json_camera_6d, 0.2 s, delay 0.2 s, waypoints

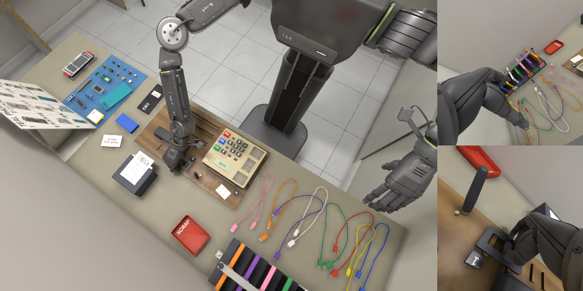R -166 80 939, 3 36 93, -57 77 -28, 2, tips 14 28 91, 15 48 92, 5 37 62, -8 34 55, -18 33 50. L 362 88 523, 3 36 93, 58 -77 27, 81, tips 13 10 103, 18 -89 104, 3 -90 105, -11 -90 102, -24 -88 86. Base. Camera 1738, -3 -36 -93
{"right": {"position": [-0.166, 0.080, 0.939], "rotation": [0.824, 0.521, -0.223, -0.566, 0.775, -0.281], "gripper": 0.002, "thumb": [0.014, 0.028, 0.091], "index": [0.015, 0.048, 0.092], "middle": [0.005, 0.037, 0.062], "ring": [-0.008, 0.034, 0.055], "little": [-0.018, 0.033, 0.050]}, "left": {"position": [0.362, 0.088, 0.523], "rotation": [-0.814, -0.533, 0.230, 0.580, -0.767, 0.274], "gripper": 0.081, "thumb": [0.013, 0.010, 0.103], "index": [0.018, -0.089, 0.104], "middle": [0.003, -0.090, 0.105], "ring": [-0.011, -0.090, 0.102], "little": [-0.024, -0.088, 0.086]}, "base": [0.000, 0.000, 0.000]}

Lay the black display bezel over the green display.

{"right": {"position": [-0.166, 0.080, 0.940], "rotation": [0.824, 0.521, -0.224, -0.566, 0.774, -0.282], "gripper": 0.001, "thumb": [0.015, 0.032, 0.088], "index": [0.017, 0.044, 0.090], "middle": [0.006, 0.037, 0.059], "ring": [-0.008, 0.034, 0.052], "little": [-0.017, 0.033, 0.048]}, "left": {"position": [0.363, 0.088, 0.523], "rotation": [-0.814, -0.533, 0.231, 0.580, -0.767, 0.274], "gripper": 0.081, "thumb": [0.013, 0.010, 0.103], "index": [0.018, -0.089, 0.104], "middle": [0.003, -0.090, 0.105], "ring": [-0.011, -0.090, 0.102], "little": [-0.024, -0.088, 0.086]}, "base": [-0.001, -0.001, 0.000]}
